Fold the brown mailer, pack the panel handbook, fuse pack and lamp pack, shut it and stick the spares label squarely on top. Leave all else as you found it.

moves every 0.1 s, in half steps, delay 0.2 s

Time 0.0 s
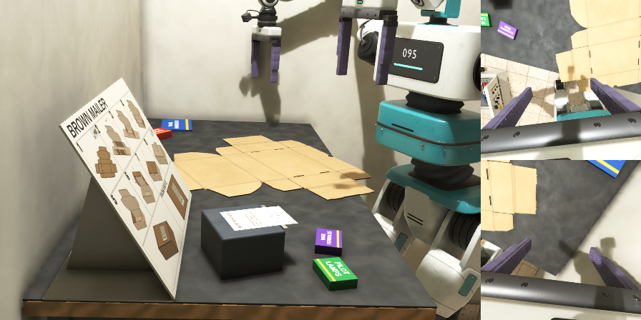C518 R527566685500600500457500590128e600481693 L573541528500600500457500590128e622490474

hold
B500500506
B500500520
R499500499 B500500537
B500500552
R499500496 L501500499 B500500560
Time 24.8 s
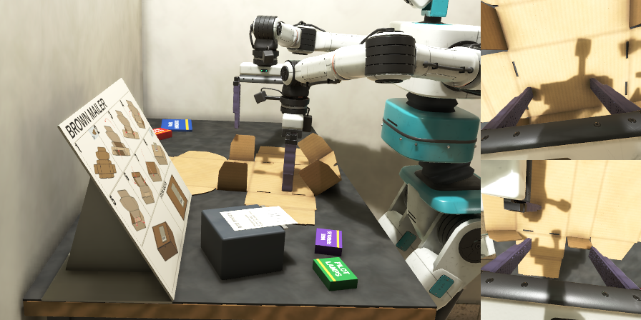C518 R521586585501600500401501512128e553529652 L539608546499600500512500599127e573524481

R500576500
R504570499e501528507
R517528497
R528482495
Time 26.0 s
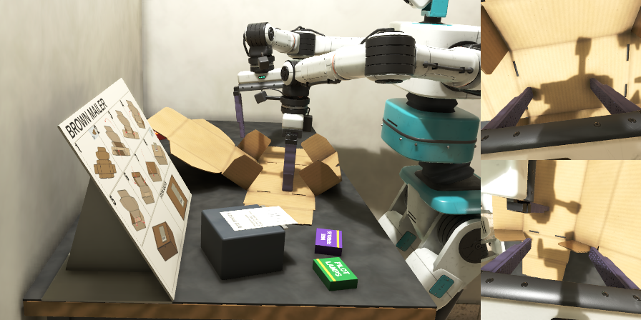C518 R527589584514599498402514512128e553533651 L540608546500600500513500599127e573524481

R552500491e500502511
R551506492e500500511
R551510492
R547510491500498497500
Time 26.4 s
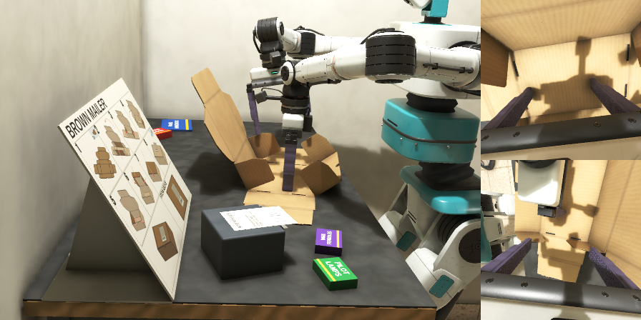C518 R538585583520598497403520512128e553533653 L540608546500600500513500599127e573524481

R534512492501498504500
R518516496501500510500
R507522499501500516500
R500524500501500518500
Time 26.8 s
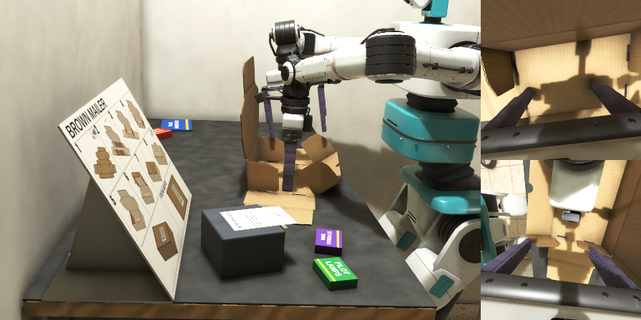C518 R548587581518598498402518511128e553533654 L540608546500600500513500599127e573524481

R482518501503500517500
R459514504503500511486
R446518508503502511500
R449524508503502511462
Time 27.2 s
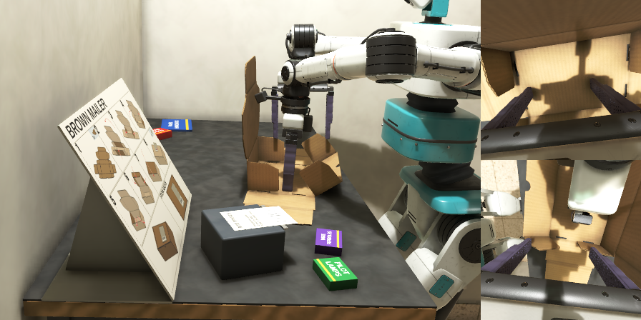C518 R550589581506600498401506511128e553532656 L540608546499600500513500599127e573524481

R463534505
R482540504
hold
R496532501
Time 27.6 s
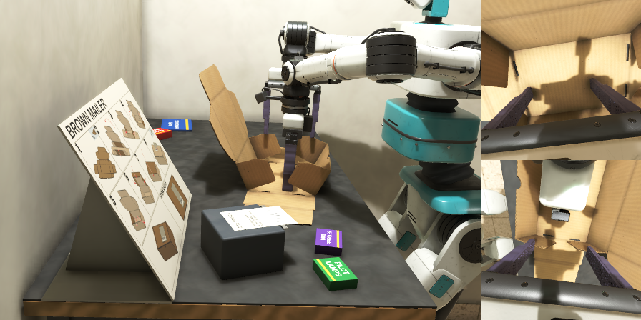C518 R541588582499600499401499512103e553531655 L540608546499600500513500599127e573524481

R497532503501500499500
hold
hold
hold
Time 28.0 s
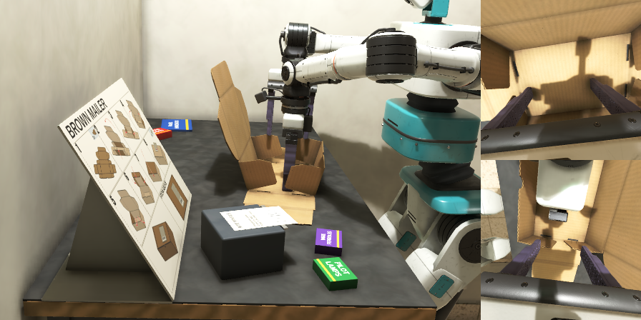C518 R540589582497600499401497512089e553531655 L540608546499600500513500599127e573524481

R501536501501500496488 L501508499500498497460
R503538503501502496474 L501492499501500499460
R506542503 L501482499510500499460
R507544504502502493500 L497476500520500497500
R508544506 L497476497524500496500
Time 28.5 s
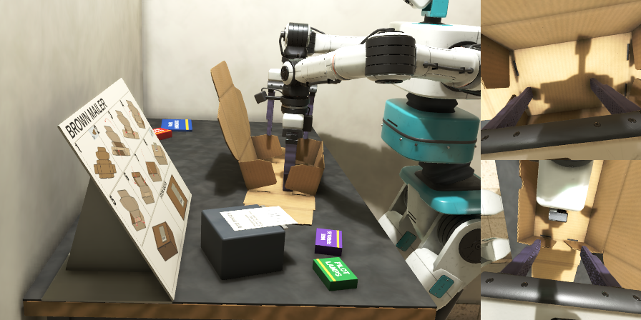C518 R540589582497600499401497512088e553531656 L540608546500600500513500599128e573524481

L497470494526500495460
L497452491521500496460
L496432484516500499460e533482471
L493420470507500499460e532472475
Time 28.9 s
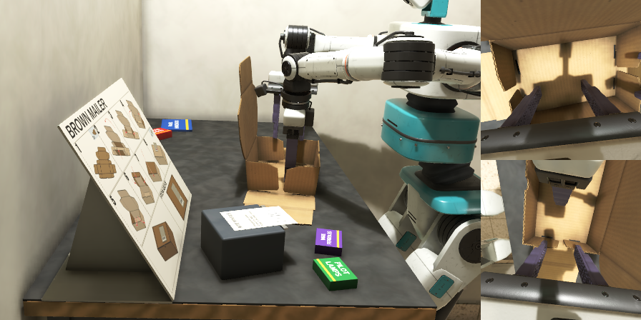C518 R541590581498600499401499513060e553532656 L540602545502599517513483598087e580525472

L491422453501500499460e530472479
L484456429497500500479
L479492409493500498500
L475510402493496498500
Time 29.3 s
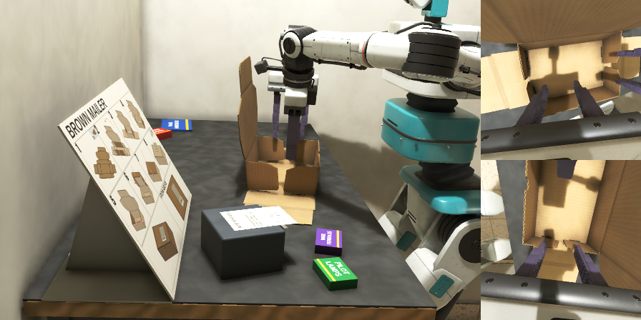C518 R541590581498600499401499513060e553532656 L539587540502597524513476596056e587520466

L475512402492492500500
L475510402490488501500
L473510401489486500500e523498486
L473512401490490498500
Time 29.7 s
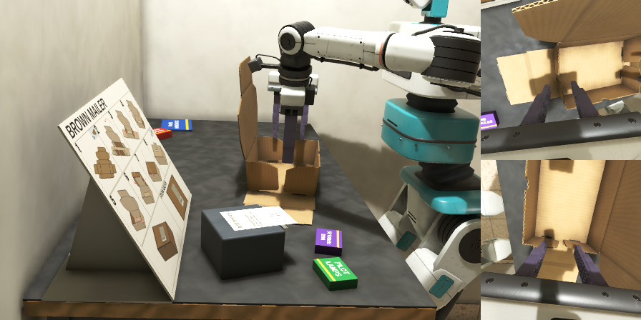C518 R541590581498600499401499513060e553533656 L535585518502598520510480598046e594522461

L476516403492496500500
L480538419493498501500
L485562439494498500500
L489584466
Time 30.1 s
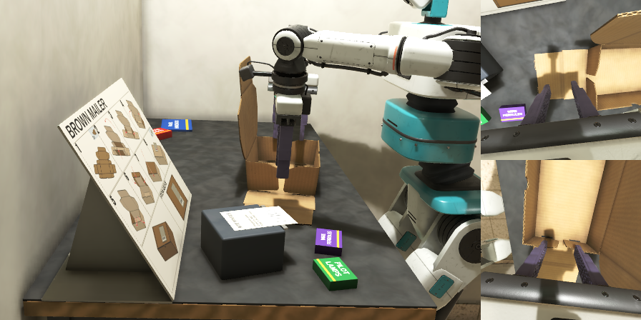C518 R541590581498600499401499513060e553533656 L530586500501599514503486599046e598523458

L495592486497500500500
L497574497
L497546503
L497522506
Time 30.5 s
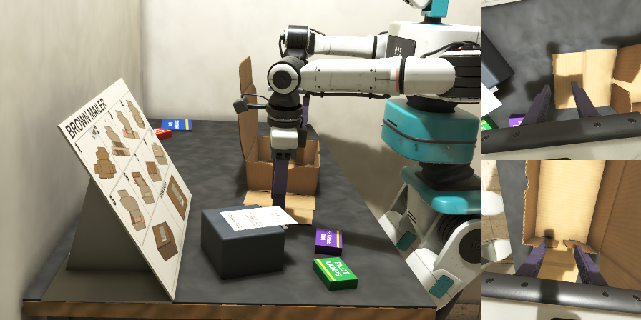C518 R541590581498600499401499513060e553533656 L528603488501599511502489599046e598528458

L498508510
L501506521
L504502530500500500500e493492504
L502486525492500500500
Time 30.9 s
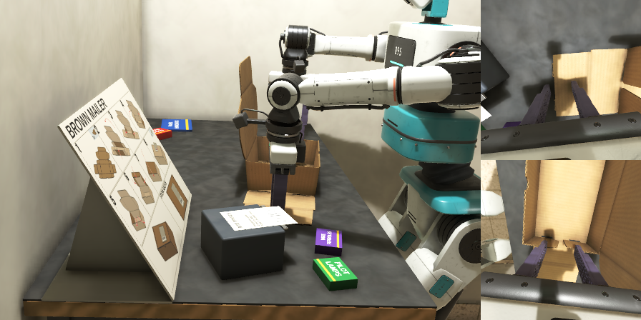C518 R541590581498600499401499513060e553533656 L528608488500600510502490600047e598530458

L500466520482500501500
L500458523475500500500
L501462527473500498500
L501468530475500500500
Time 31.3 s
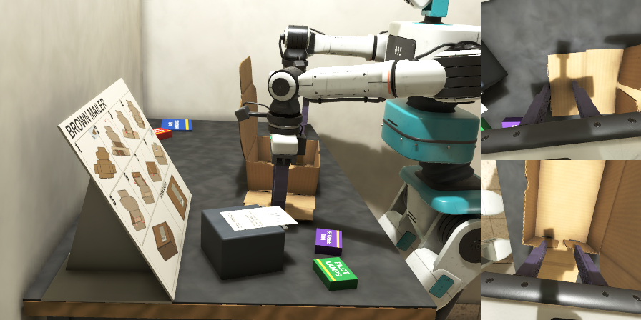C518 R541590581499600499401499513060e553532656 L529606491500600503502497600049e596527459

L501476527479500501500
L497492503503500500500
L493510470527500499500
L492530455538500499500
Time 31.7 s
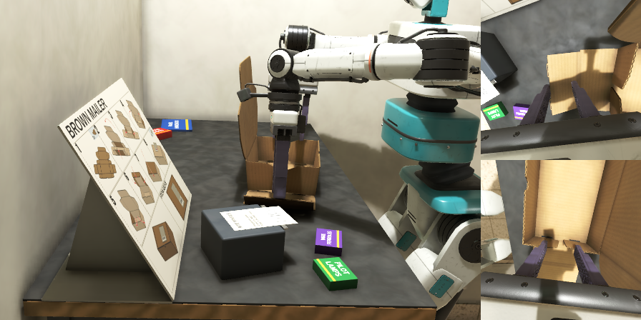C518 R541590581498600499401499513060e553532656 L529598496499598480503521598046e589522465

L493544465538500499500
L495544483534500498500
L497534497531500498500
L500518517524500499500
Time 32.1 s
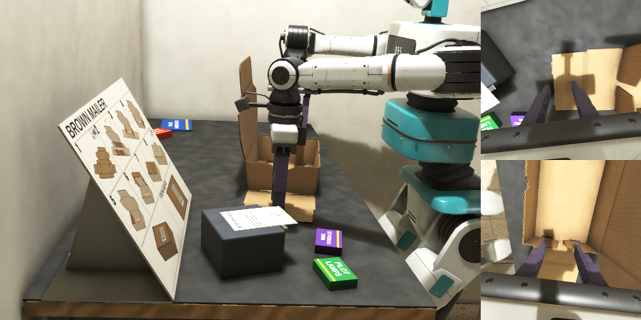C518 R541590582498600499401499513060e553532656 L528602489499600499503501600046e597527459

L501504530517498500500
L500486525514500500500
L501470521516500499500
L501464527516500499500
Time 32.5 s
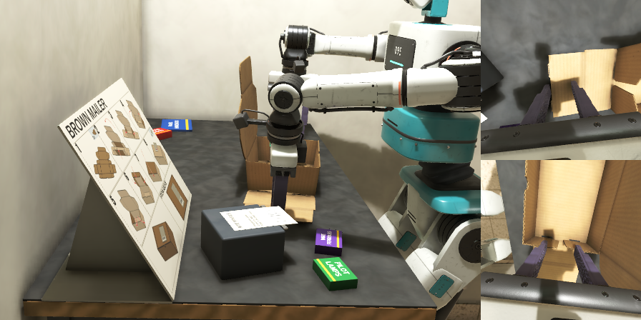C518 R541590582498600499401499513060e553532656 L528607491500598521502479598048e600531457

L502464534513500499500e504490499
L504464541e499486501
L504466547e497484503
L505462543500500497500
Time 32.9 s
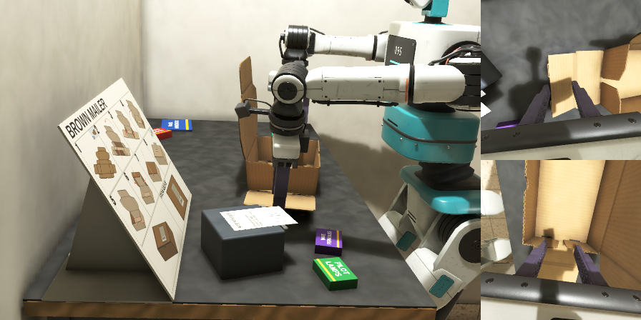C518 R541590582498600500401499513060e553532656 L529600493500596528502472596048e601529456

L505458540496500499500
L504456541492502500500
R500534506501500496495 L505458545487504498500
L505464551486506500500
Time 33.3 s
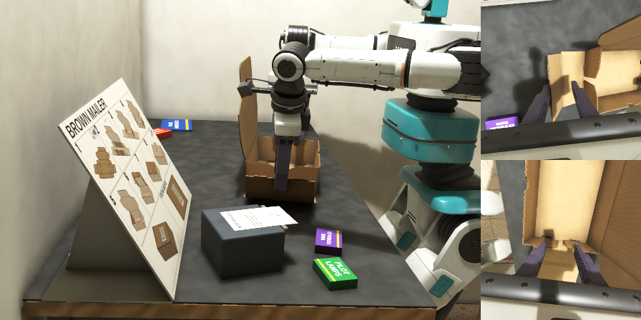C518 R541590582498600499401499513060e553532656 L530592500500596529503471596047e600525457

R500538506503500497489 L505472554487508501500
L506480555489508500500
R500532506501500499497 L506486558492508500500
R499534504 L506494558494508500500
